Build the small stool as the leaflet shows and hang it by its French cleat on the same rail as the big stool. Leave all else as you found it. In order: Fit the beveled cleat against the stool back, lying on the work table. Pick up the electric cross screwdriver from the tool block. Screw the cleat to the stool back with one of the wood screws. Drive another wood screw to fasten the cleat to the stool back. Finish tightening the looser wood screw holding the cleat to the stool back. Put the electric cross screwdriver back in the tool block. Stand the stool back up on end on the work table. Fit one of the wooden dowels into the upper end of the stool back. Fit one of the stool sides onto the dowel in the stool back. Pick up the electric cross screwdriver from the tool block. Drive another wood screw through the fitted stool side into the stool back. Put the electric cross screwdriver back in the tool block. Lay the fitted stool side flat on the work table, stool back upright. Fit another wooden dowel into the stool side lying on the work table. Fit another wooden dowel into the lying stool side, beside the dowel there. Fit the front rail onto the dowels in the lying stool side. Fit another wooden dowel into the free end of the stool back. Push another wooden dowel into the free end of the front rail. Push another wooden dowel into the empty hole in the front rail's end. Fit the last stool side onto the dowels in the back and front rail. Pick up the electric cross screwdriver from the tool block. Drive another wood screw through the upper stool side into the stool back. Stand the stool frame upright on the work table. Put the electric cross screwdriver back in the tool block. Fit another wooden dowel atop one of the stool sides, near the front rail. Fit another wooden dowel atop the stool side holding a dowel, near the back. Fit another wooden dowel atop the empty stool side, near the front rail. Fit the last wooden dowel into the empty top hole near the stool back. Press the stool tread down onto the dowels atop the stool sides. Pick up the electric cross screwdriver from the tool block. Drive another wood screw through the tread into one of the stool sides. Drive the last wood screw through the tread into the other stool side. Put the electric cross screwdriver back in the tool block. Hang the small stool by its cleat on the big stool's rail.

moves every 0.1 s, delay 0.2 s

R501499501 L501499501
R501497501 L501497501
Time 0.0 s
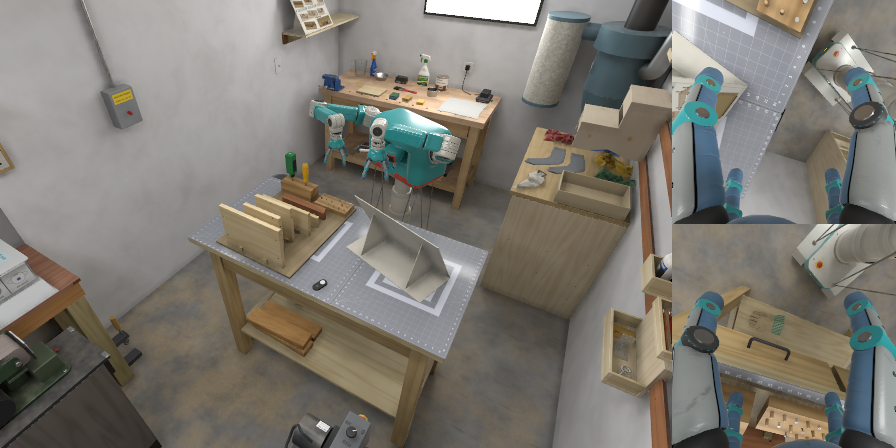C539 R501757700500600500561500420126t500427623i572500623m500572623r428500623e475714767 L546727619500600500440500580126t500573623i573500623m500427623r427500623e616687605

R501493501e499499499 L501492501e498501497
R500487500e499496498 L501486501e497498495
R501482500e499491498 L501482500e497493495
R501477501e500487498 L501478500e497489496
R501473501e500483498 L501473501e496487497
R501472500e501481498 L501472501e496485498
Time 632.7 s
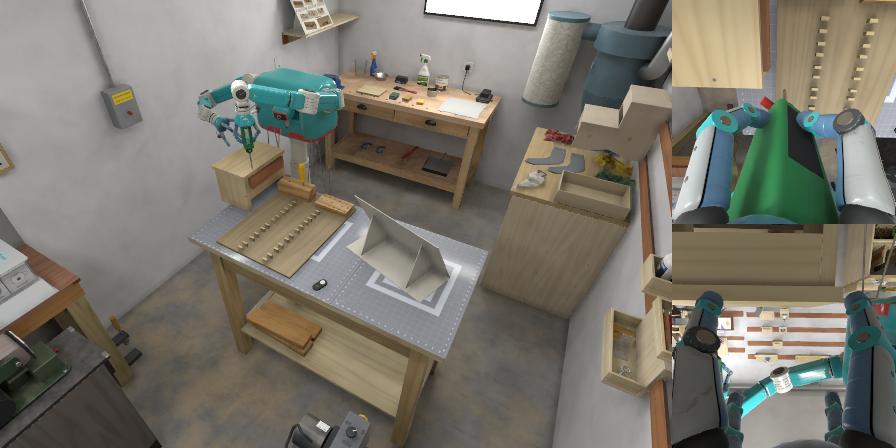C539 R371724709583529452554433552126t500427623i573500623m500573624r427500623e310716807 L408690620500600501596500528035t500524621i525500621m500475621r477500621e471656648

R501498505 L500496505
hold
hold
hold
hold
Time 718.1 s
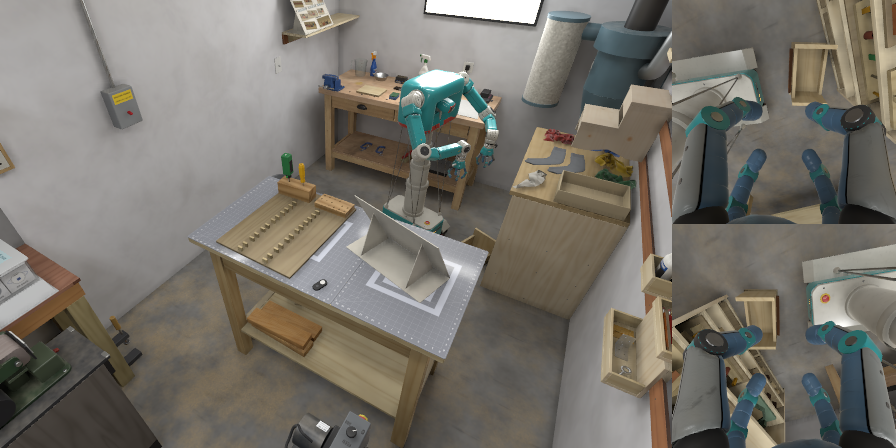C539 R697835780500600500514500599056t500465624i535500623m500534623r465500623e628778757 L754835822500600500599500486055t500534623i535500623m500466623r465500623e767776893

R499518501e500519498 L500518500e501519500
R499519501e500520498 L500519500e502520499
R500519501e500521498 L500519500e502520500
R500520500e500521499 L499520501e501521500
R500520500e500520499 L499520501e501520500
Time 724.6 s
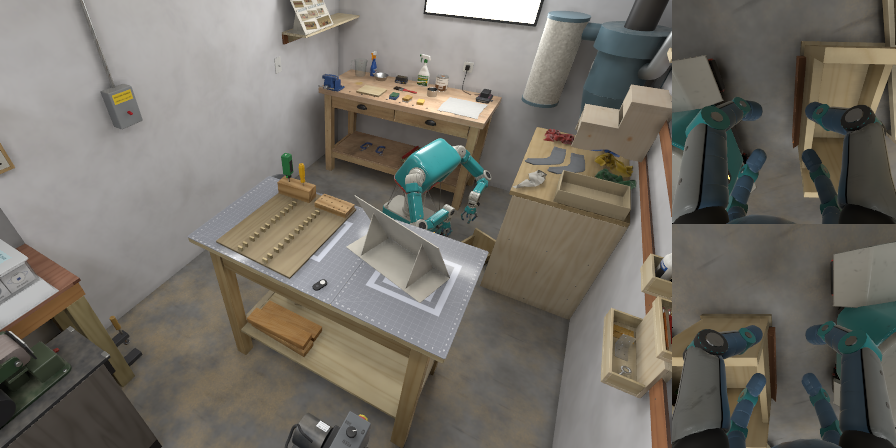C539 R697956780500600500514500599056t500465624i535500623m500534623r465500623e638906738 L754956822500600500599500486055t500534623i535500623m500466623r465500623e789901885

hold
hold
hold
hold
hold
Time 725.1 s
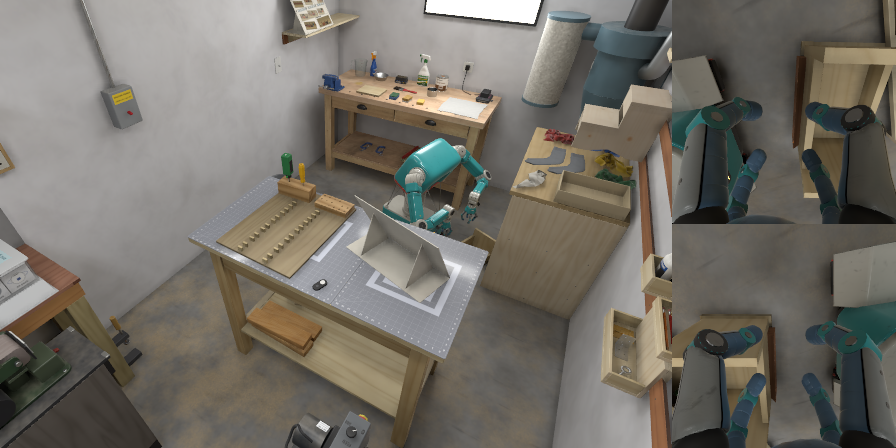C539 R697957780500600500514500599056t500465624i535500623m500534623r465500623e638905738 L754956822500600501599500486055t500534623i535500623m500466623r465500623e789901885

hold
hold
R505500498500500499500 L505500498
R511502494 L512502494
R521504489 L522504489499500499500
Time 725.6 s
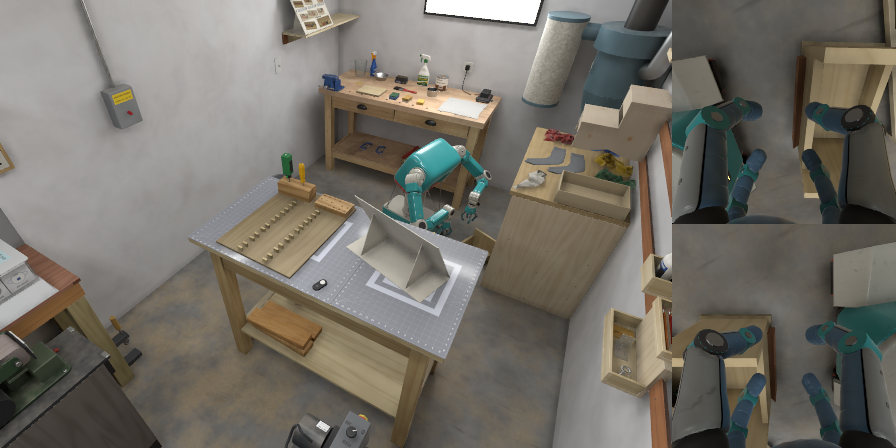C539 R698957780500600500514500599056t500465624i535500623m500534623r465500623e638906738 L754957822500600501599501486055t500534623i535500623m500466623r465500623e789901885

R530506485 L530506485
R536507482 L535508482
R538508480500501500500 L538508480500501500500
R539508480 L539508479
R539509481 L538508480499501500500
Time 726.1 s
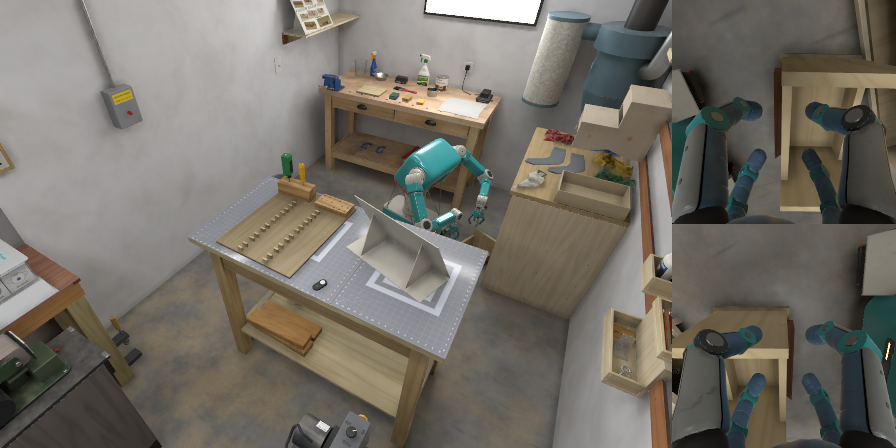C539 R712960772500600500514500599056t500465624i535500623m500534623r465500623e646904738 L769960814500600500599500486055t500534623i535500623m500466623r465500623e791898883

R532511484500500499500 L532511484
R523512488 L524513488
R513513493 L513513493
R505511498 L504511498
R500506500 L500506500
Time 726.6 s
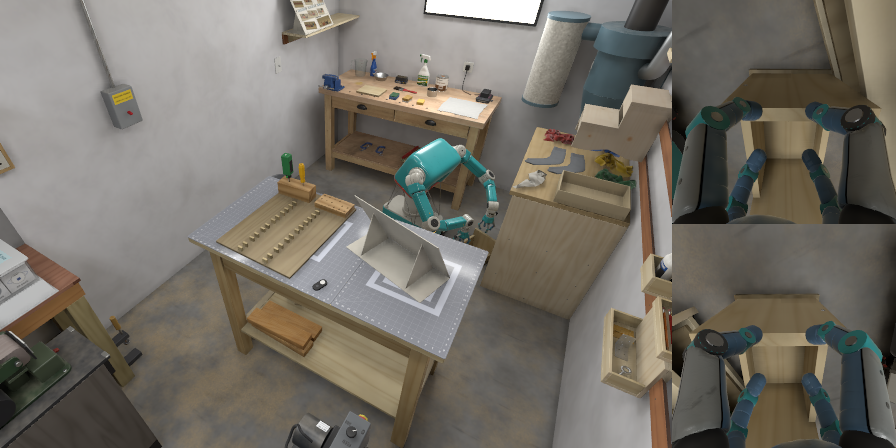C539 R729967764500600500515500599056t500465624i535500623m500534623r465500623e660903742 L786967806500600500599500484055t500534623i535500623m500466623r465500623e792896876

R499501501
R499499501
hold
R499500500t500502500i499500500m500499500r501500500 L499500500i499500500m500501500r502500500
R499504500500501500500t500501500 L499504500t500499500r501500500
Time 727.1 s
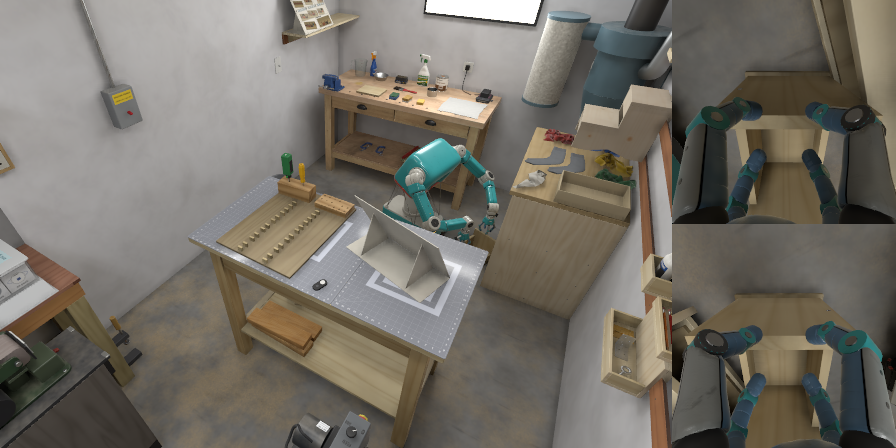C539 R730970764501600500515500599056t500465624i535500623m500534623r465500623e661903743 L787970805500600500599500484055t500534623i535500623m500466623r465500623e791897875

R499510500t500502500i498500500m500498500r503500500 L498510499t500499500m500500501
R499517500t500506498i493500498m500493498r507500498 L499517499t500493499i490500498m500509498r510500498
R499523500t500503500i497500500m500497500r503500500 L499522499t500497500i497500500m500503500r503500500
R499526500t500506499i493500499m500493499r507500499 L499526499t500493498i490500497m500510497r510500497
R500527500t500511497i485500496m500485496r514500496 L500527500t500491497i488500496m500513496r512500496
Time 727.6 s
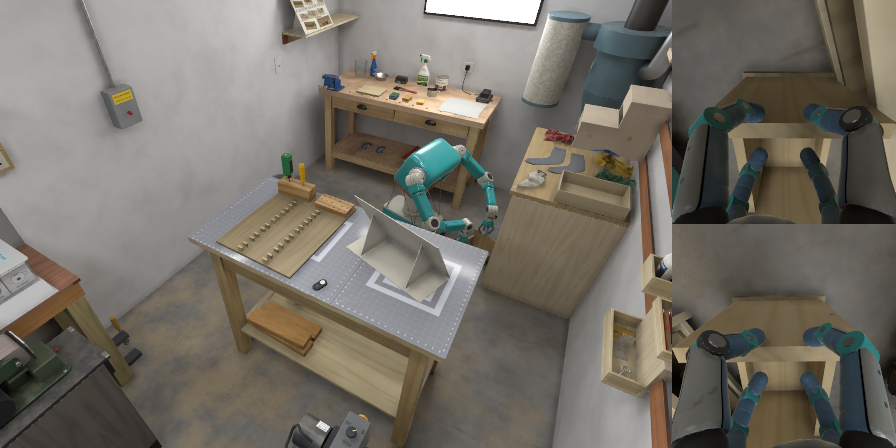C539 R729976764500600500516500599047t500470623i531500622m500530622r470500622e661905744 L786976805500600500599500484047t500531623i530500622m500470623r470500623e789899874

R500528500t500499501i500500501m500501501r499500501 L500528501t500501501i502500501m500498501r498500501
R500527501 L500526500
R499521500i508500502r491500502 L500521500r492500503
R499513500t500498500r496500501 L500513500
R500506500m500501500r499500500 L500506501r499500500
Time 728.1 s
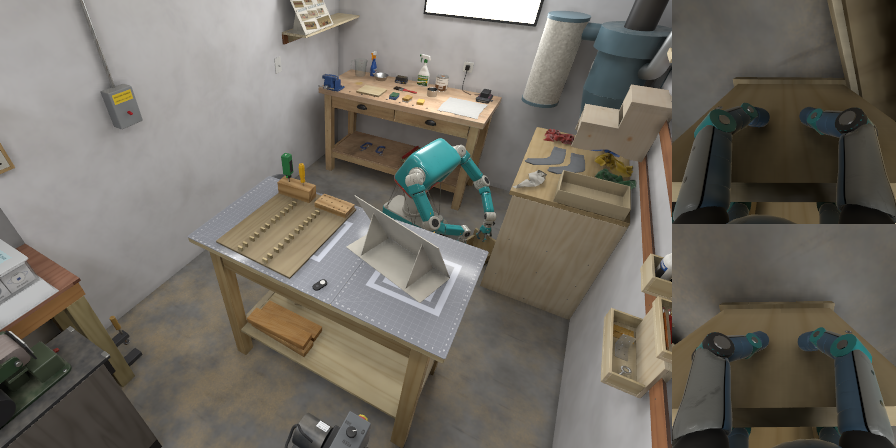C539 R729991764500600500516500599043t500471623i527500623m500528623r472500623e663909751 L786991805500600500599500484043t500529623i528500623m500472623r472500623e782904870

hold
hold
hold
hold
hold
